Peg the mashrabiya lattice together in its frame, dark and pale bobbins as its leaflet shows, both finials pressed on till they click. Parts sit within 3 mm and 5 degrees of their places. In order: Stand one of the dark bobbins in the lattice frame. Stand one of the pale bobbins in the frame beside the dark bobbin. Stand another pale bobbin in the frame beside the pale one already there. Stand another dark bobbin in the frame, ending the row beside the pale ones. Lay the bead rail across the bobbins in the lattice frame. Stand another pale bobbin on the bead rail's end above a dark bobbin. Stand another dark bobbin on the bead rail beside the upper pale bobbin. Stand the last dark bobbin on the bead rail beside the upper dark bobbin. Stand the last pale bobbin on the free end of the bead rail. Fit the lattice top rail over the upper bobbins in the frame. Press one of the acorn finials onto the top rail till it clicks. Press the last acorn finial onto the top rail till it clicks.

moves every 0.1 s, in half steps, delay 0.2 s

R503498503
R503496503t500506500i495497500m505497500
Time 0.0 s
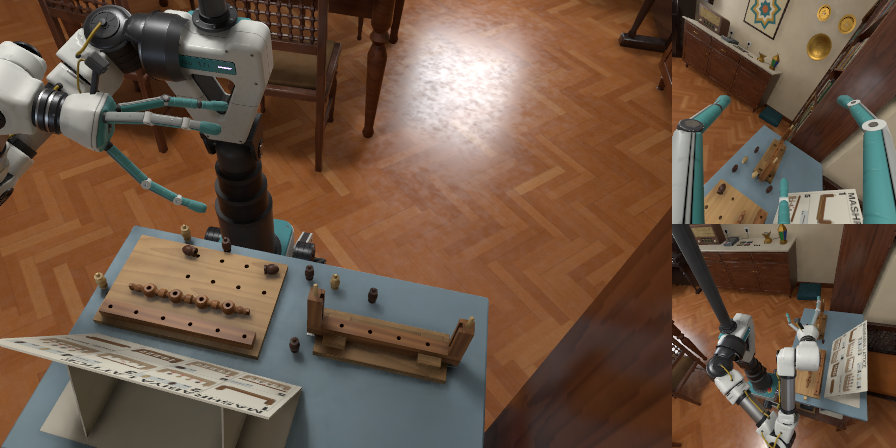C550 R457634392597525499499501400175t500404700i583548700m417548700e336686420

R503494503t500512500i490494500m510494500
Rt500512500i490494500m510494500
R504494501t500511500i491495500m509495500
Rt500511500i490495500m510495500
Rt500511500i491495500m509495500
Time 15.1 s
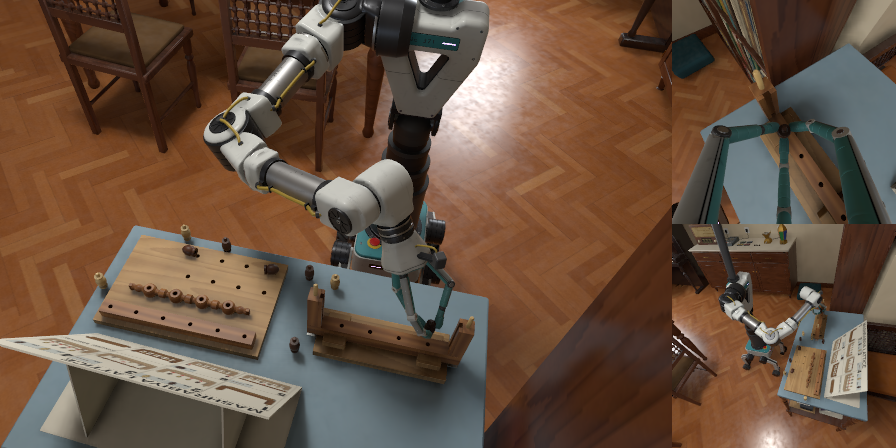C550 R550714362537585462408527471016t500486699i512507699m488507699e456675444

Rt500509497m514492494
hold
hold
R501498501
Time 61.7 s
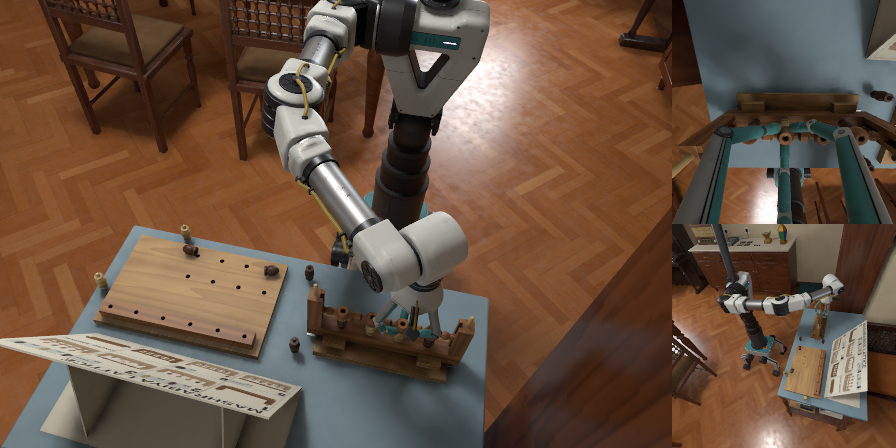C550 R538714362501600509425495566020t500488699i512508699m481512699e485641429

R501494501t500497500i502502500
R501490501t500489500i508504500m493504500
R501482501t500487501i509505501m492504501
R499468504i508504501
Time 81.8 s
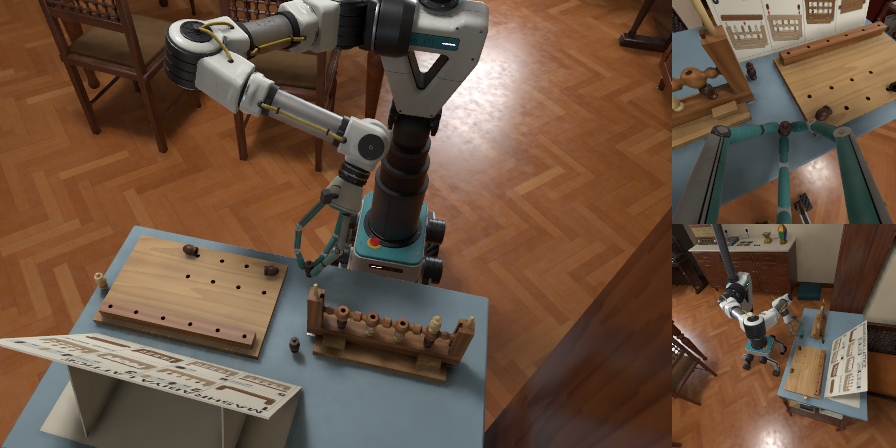C550 R494723401464578449451531582016t500485699i513508699m489506698e440634456

R560418416506460500500e516460498
R571422416504458501500i488490495m511495496
R579430417503458500500
R586436419501456501500
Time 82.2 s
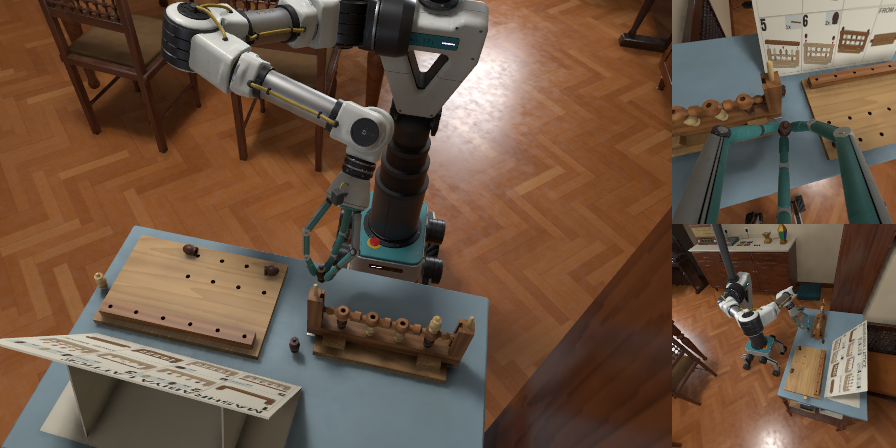C550 R502710389474580446436528572016t500485699i513508699m489506698e441627458

R591444421499456501500
R597456427497458503500
R602472437496458502500e543502464
R598494455496460502500e539506465
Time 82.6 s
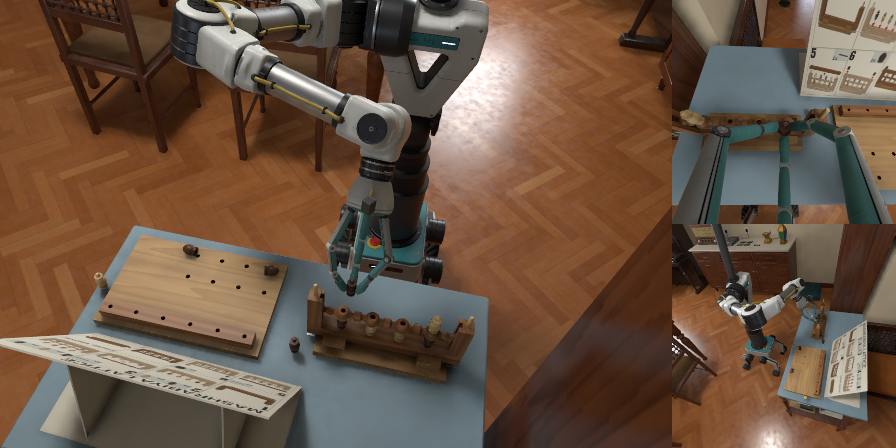C550 R516699375487581443420525555016t500485699i514508699m490507698e447623453

R587514472496464502500
R566526491496472502500t500510497i486491495m509495497
R545530502496480502500
R524524506497488500500
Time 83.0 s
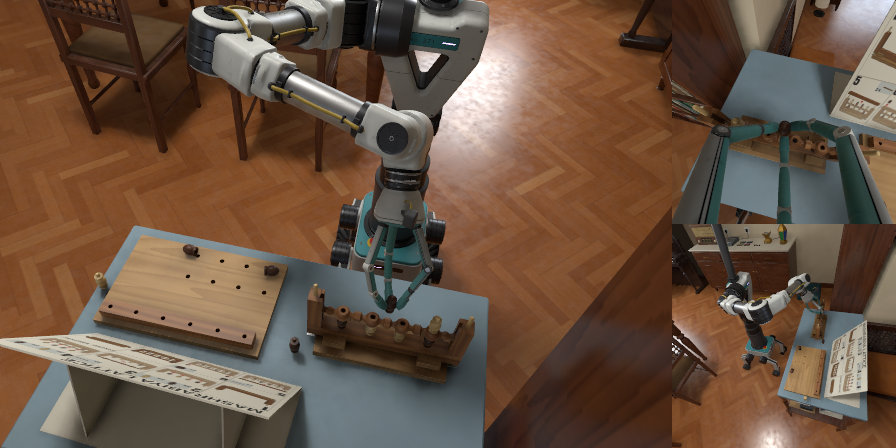C550 R532697366499580440410525535016t500485699i514508699m490507698e454623447

R511514505
R504506504499498499500
hold
hold
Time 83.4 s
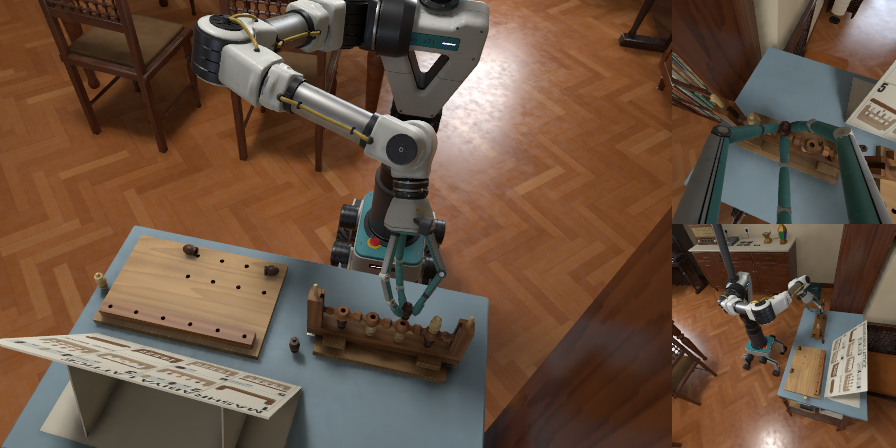C550 R538702366504579439407525527016t500485699i513508699m489507699e456626445

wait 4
R503500500
R501504499
R500510497
R500512497
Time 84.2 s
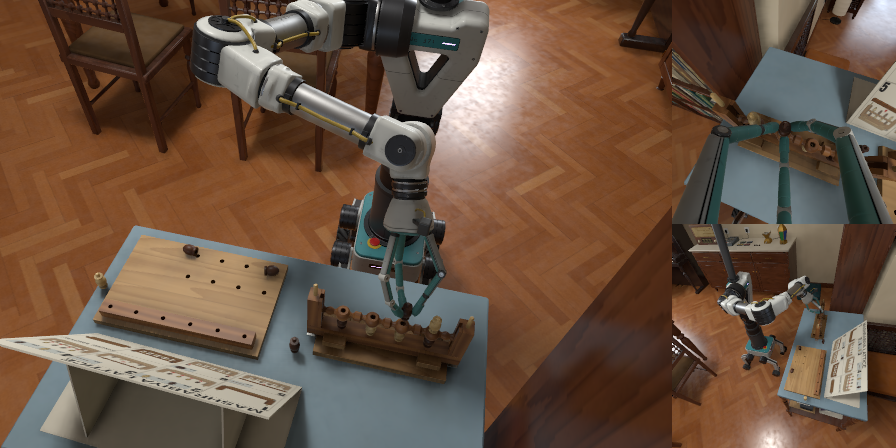C550 R538702366504579439407525526016t500485699i513508699m489507699e455626445

R501516499
R503516500
R503516500
R501514501
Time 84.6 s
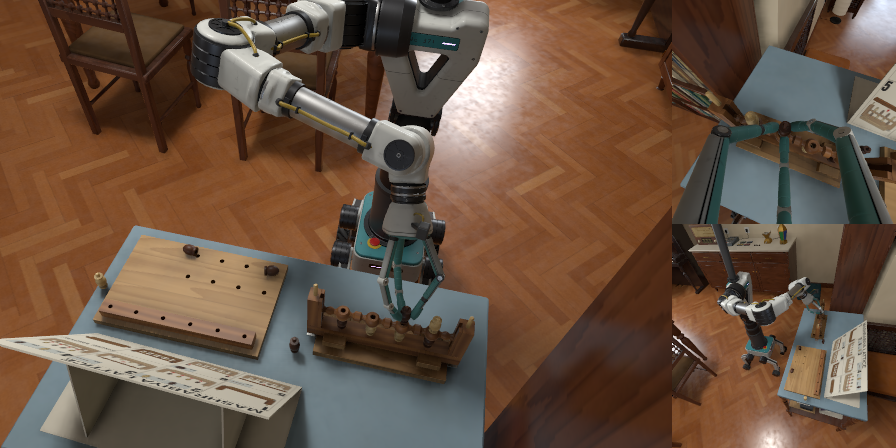C550 R537704365504579439407525526016t500485699i513508699m489507699e455627445

hold
hold
hold
hold
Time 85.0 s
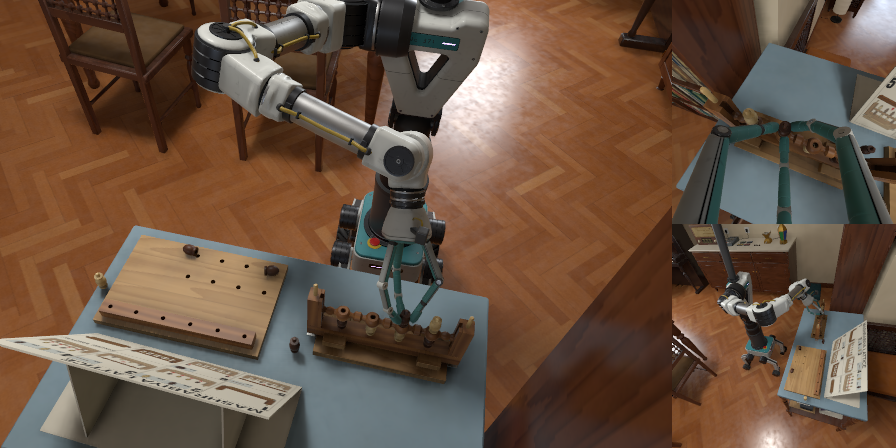C550 R538707365504579439407525526016t500485699i513508699m489507699e455629444

hold
Rt500505498i493495497m505497498
Rt500501500i499500500m500500501
R503498503t500499500i501500500m499501500
Rt500498500i501501500m498501500
R503496503t500498500i501501500m498501500
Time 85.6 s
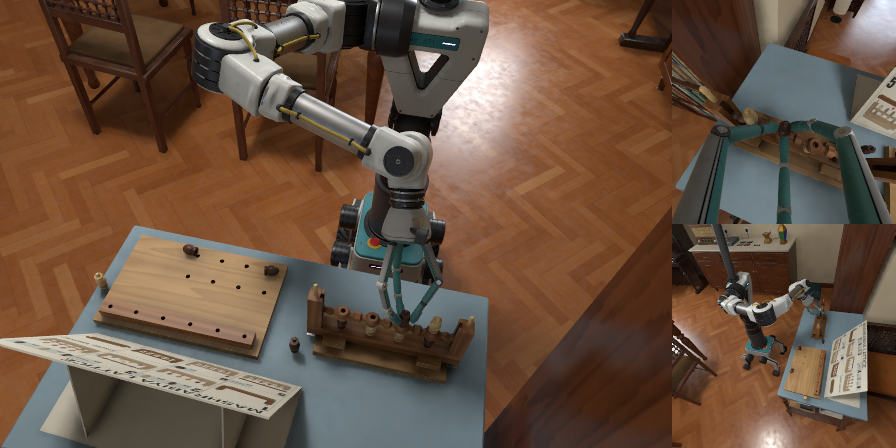C550 R537707365504579439407525526017t500484699i514509699m489507699e455629444

R502494504t500498500i502501500m497501500
R502490507t500497500i503501500m497502500
R502484510m496502500
R500472514503498500500m496502501
R496454516504498501500t500498501i501501500m496502501
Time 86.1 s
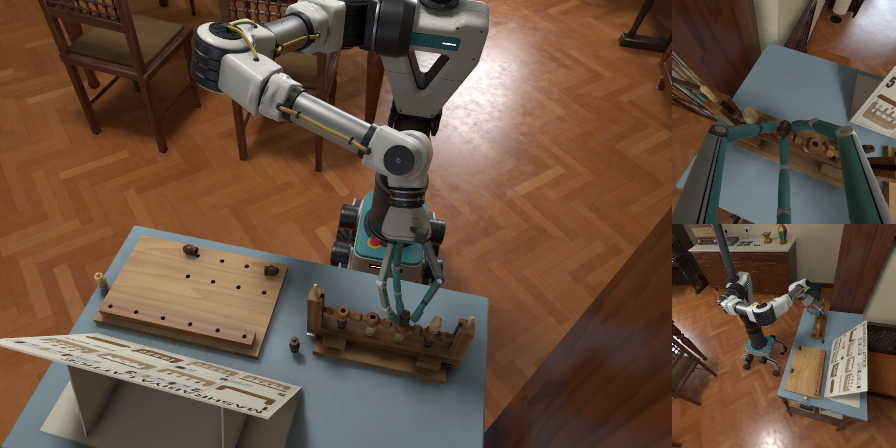C550 R537707365504579439407525526024t500481699i517510700m486508699e455628445

R488428513509496503500i501501500
R478408506513496504500
R459396494518494504500t500499500e481464529
R442396483521492504500
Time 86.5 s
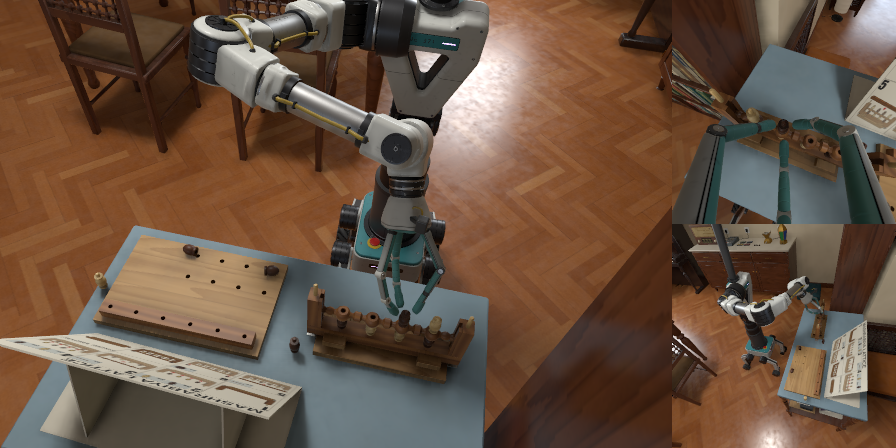C550 R536700367505580441407524526030t500478700i519511700m481511700e454626447

R422406475523490505500
R403426471523490505500
R390454467523490505500
R382484468523492505500
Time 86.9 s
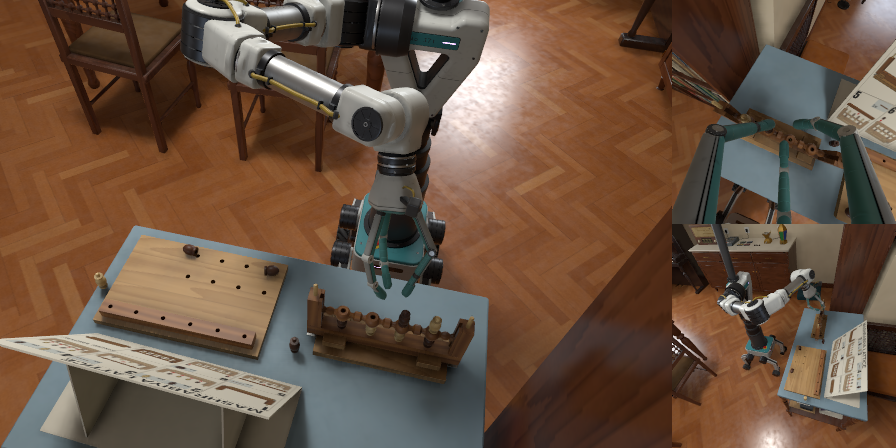C550 R526683365505587452405518524032t500477700i519511700m481511700e449620452

R382516470523490505500
R385540476524490504500
R398564483524490504500
R409584491524490504500
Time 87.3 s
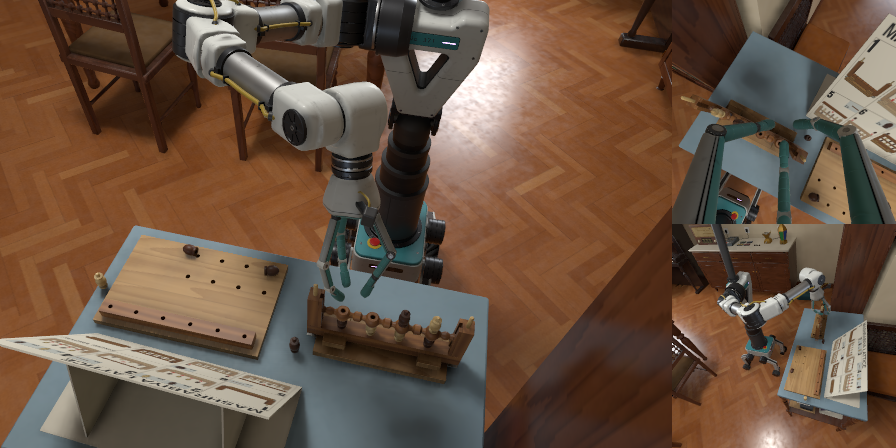C550 R509681361505593462403514522032t500477700i519511700m481511700e446623454

R428602498523490505500e495548487
R444612504523490505500e500548486
R463614509521492504500
R479608513518492504500
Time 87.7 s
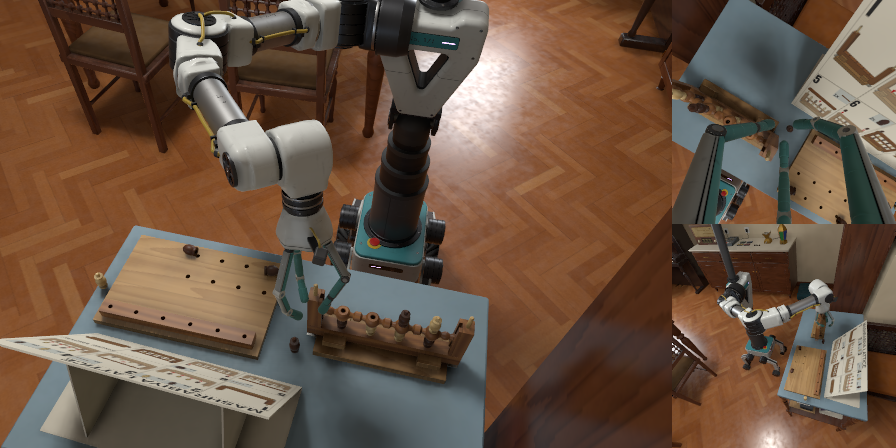C550 R493694360505597476402509517032t500477700i519511700m481511700e443630454

R490590513514494502500
R496568513511496503500
R500542508
R502520504
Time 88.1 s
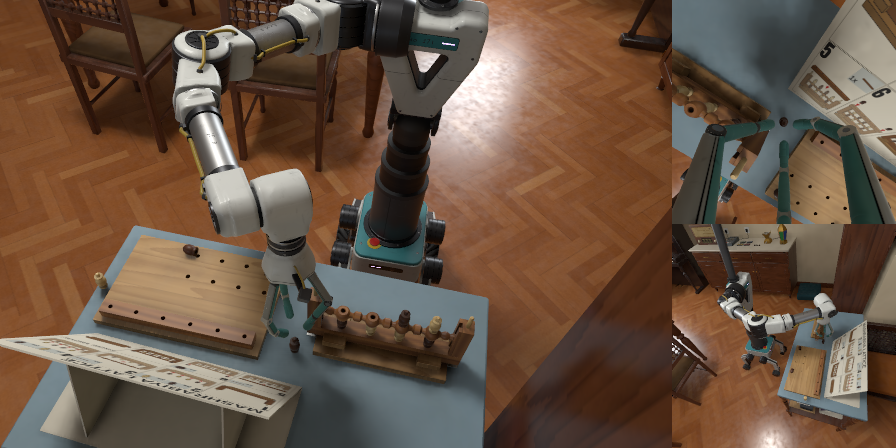C550 R487714362504599488401506513032t500477700i519511700m481511700e444639450

R503508503
hold
hold
hold
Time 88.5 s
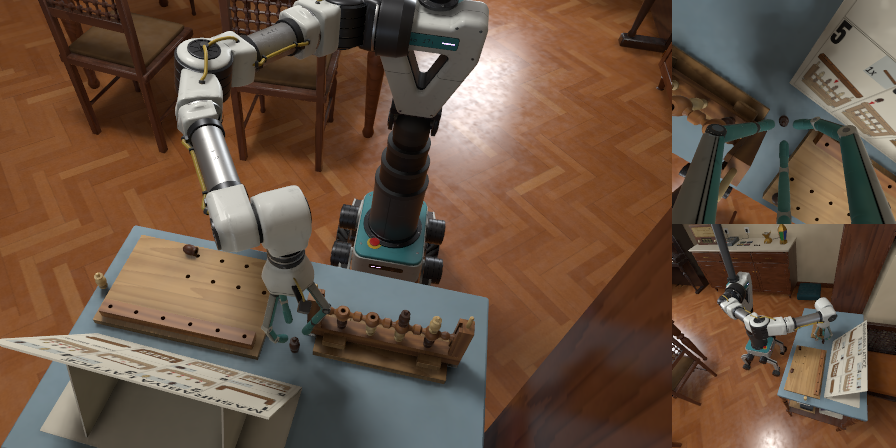C550 R487718363504599491401505513032t500477700i519511700m481511700e445640450

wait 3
R503508500
R504518498
R504532498
R504540496
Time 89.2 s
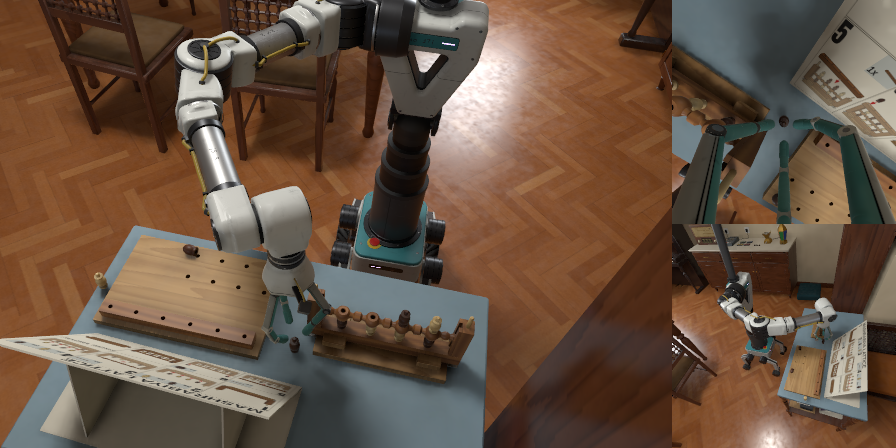C550 R487718363504599490401505513032t500477700i519511700m481511700e445640450

R503540497
R504536498
R503526500
R503516500
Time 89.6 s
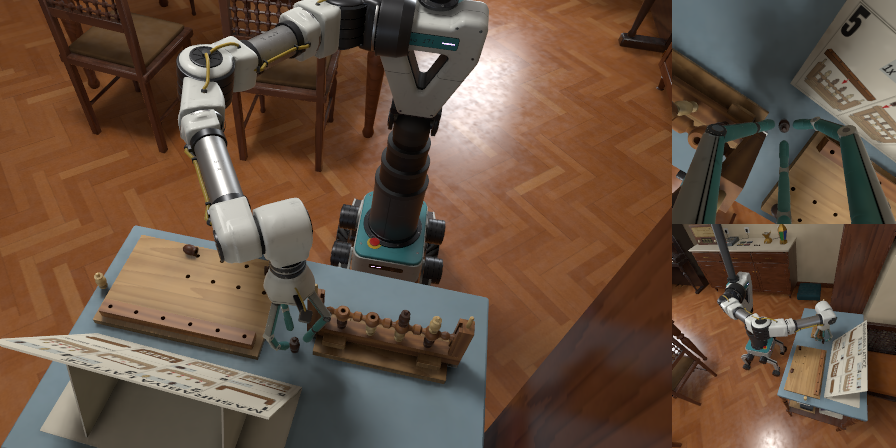C550 R488724362504599491401505513032t500477700i519511700m481511700e445643449

R501508501
hold
hold
Rt500503500i498498500m503498500
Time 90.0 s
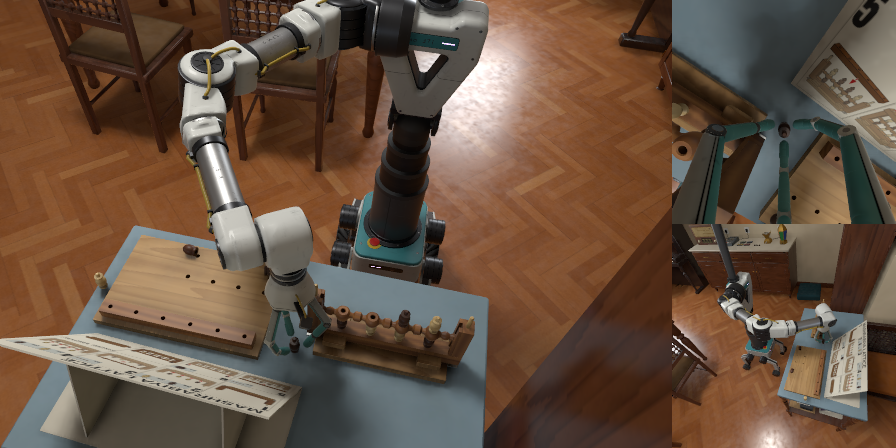C550 R488728362504599490401505513032t500477700i519511700m481511700e446645448

Rt500506500i496497500m505497500
Ri496497500
Rt500506500i495498500m505497500
Rt500506500i495498500m505497500
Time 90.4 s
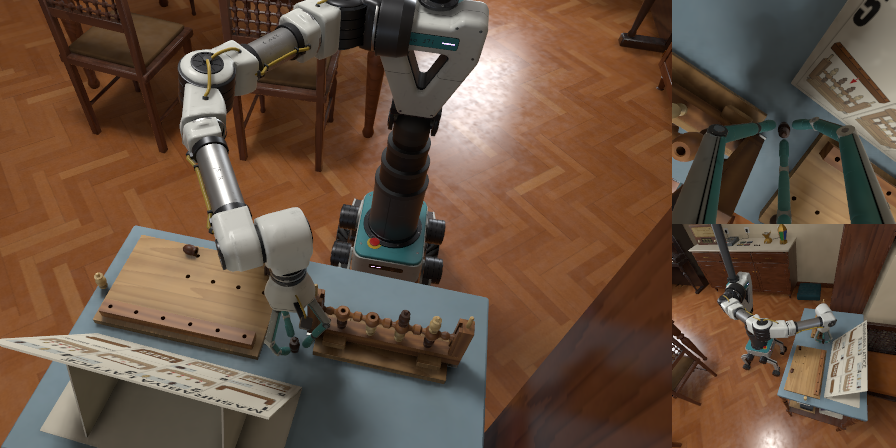C550 R488728362504599490401505513026t500481700i517510700m483510700e446645449

Rt500506500i495498500m505497500
Rt500506500i496497500m505497500
Rt500504498i495497498m505497498
Rt500507497i490494496m510494496
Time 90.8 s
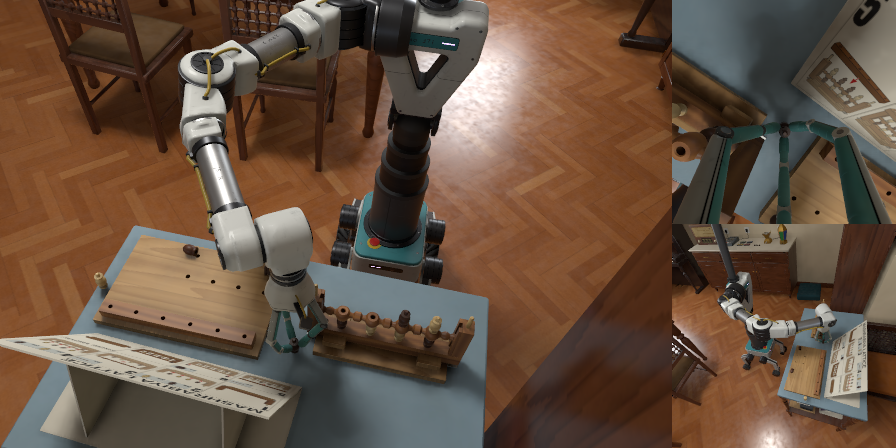C550 R488728362504599490401505513014t500487700i512508700m489507700e446645449

hold
Rt500507497i489493495m509496496
Rt500508497i488492495m510496496
Rt500508497i487491494m511495496
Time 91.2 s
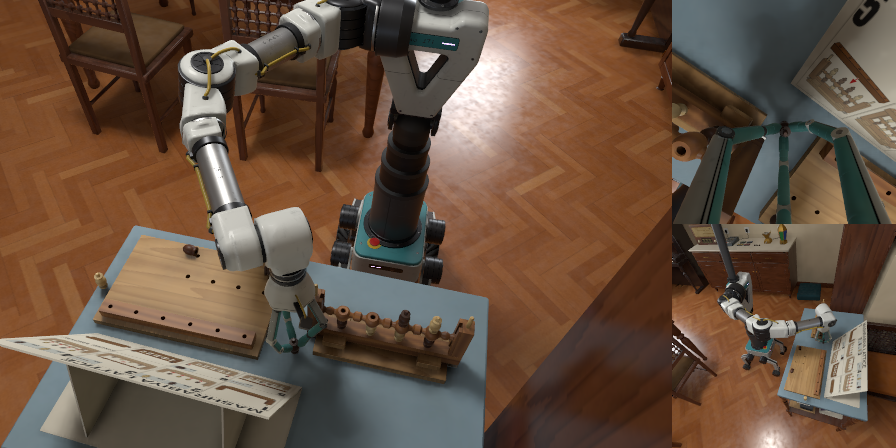C550 R488728362504599490401505513010t500489699i512507700m491505699e446645449

Rt500509497i486490494
hold
hold
R501496501i487491494m511496496
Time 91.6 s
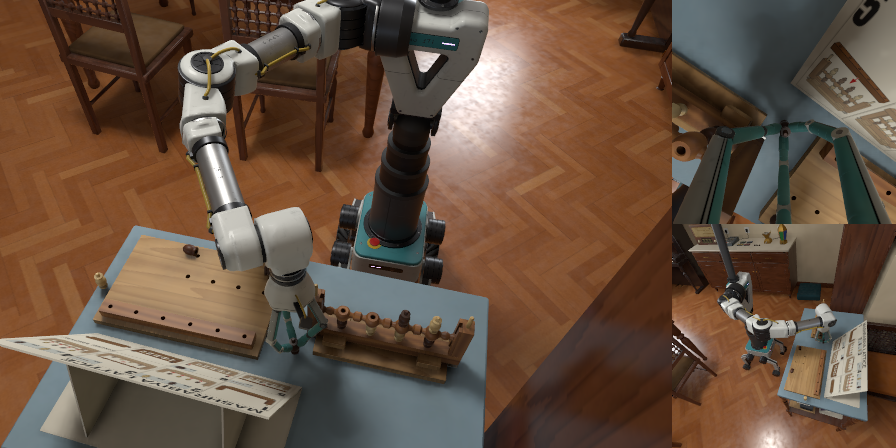C550 R488728362504599490401505513009t500490699i511507699m492504699e446645449

R501490501
R503478500500498500500
R504462496
R508442488500494500500
R515422478501490501500
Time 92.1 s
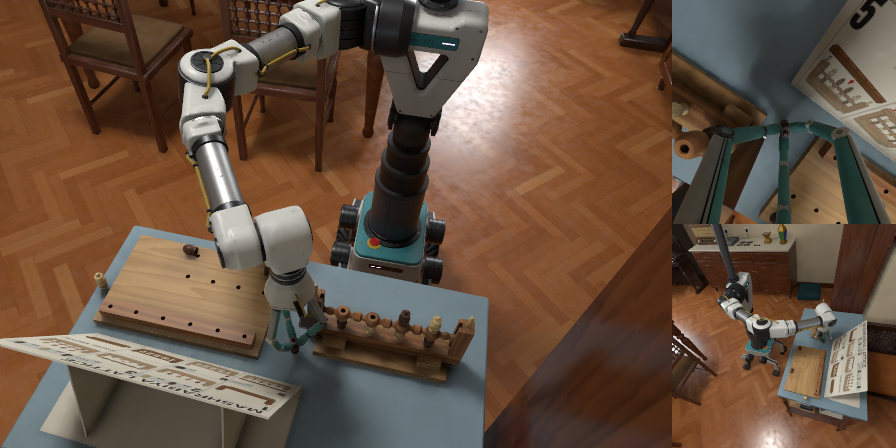C550 R488726362504599491401505512009t500490699i511507699m492504699e446644448

R529406472503486503500
R543396469504482504500i487490494m511497496
R562396476504480504500
R576400484504480504500e570452464
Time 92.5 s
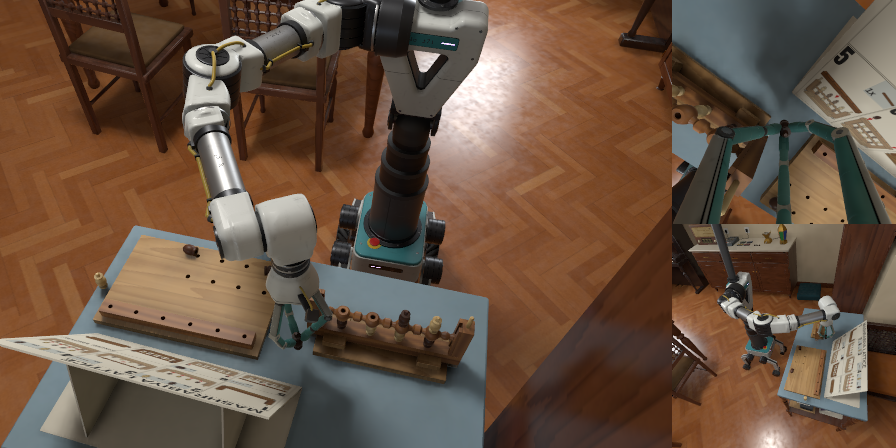C550 R490715358504600492400504507009t500490699i511507699m492504699e449641446

R592408499504480504500
R601420510506478506500
R607440524506478506500
R606462537506478503500
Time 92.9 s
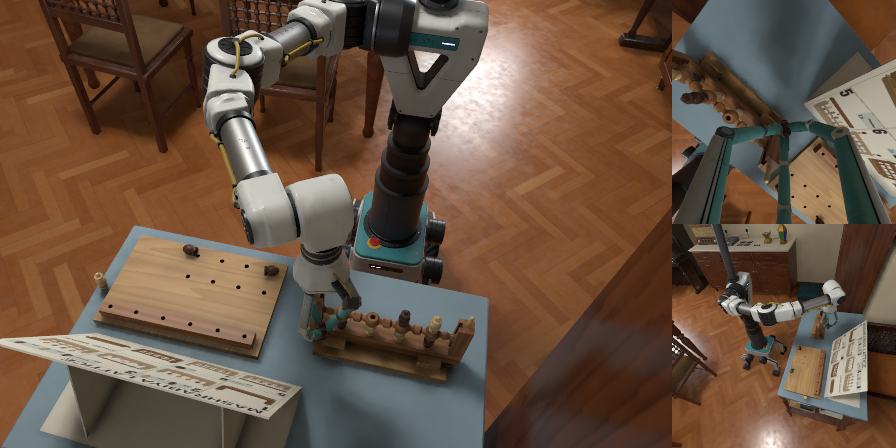C550 R502699356502600495400502495009t500490699i512507699m492505698e460633440

R595488549506480503500
R578510552504482501500
R556524545504486501500
R536530534
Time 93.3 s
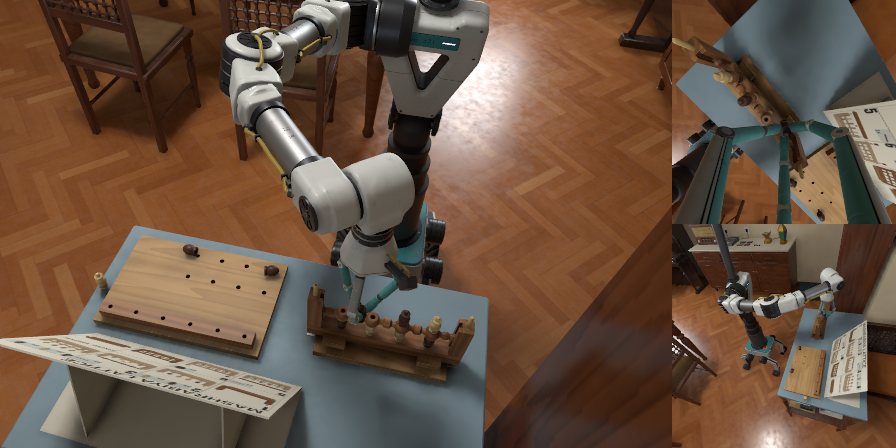C550 R518694362501600498401500483009t500490699i512507699m492505698e468628437

R519522521
R509514511
R503506506500498500500t501508497i486490494m510497497
hold
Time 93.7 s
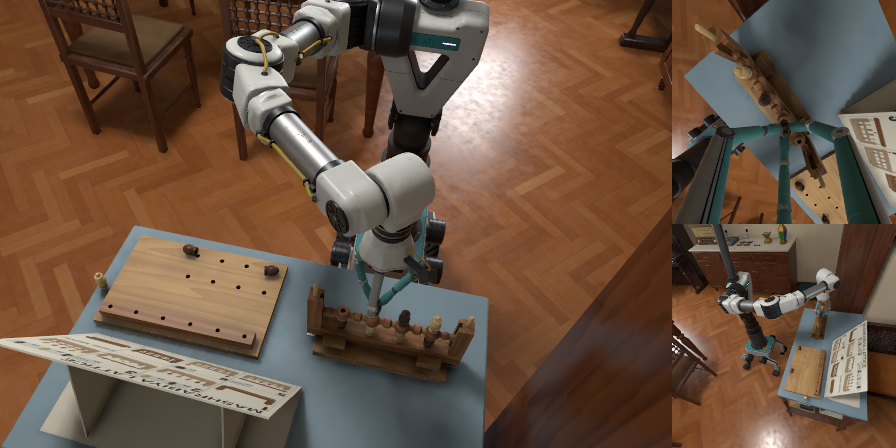C550 R524698367500600500402500479009t500490699i512507699m492505698e468630437

hold
hold
hold
hold
hold
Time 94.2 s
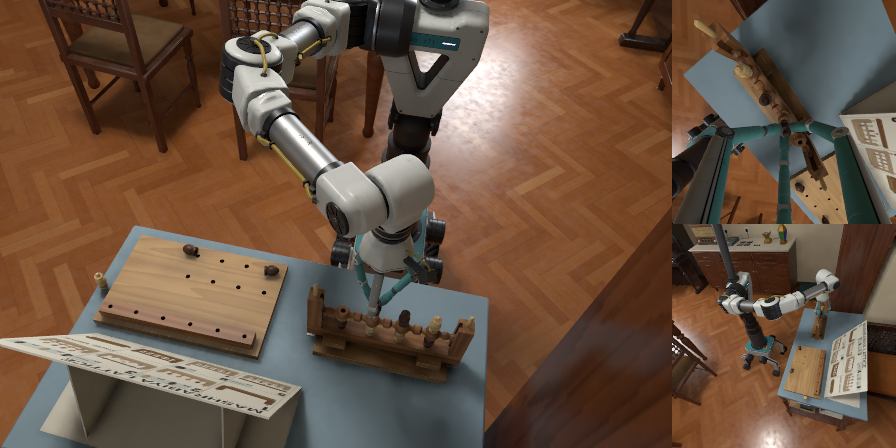C550 R524699367500600500403500478009t500490698i512507699m493505699e468630437

R503500503499500501500t501508497m509498497
R503502506497500503500
R502508507496500504500
R502512507494500506500
R500516506
R502518504
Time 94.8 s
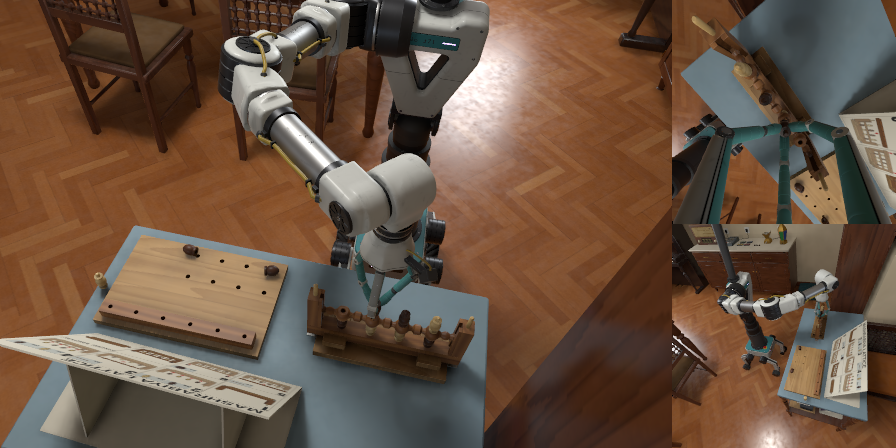C550 R524700367499600498403498478009t500490698i512507699m493505699e467630437

R503516503
R501512501
hold
R503502503
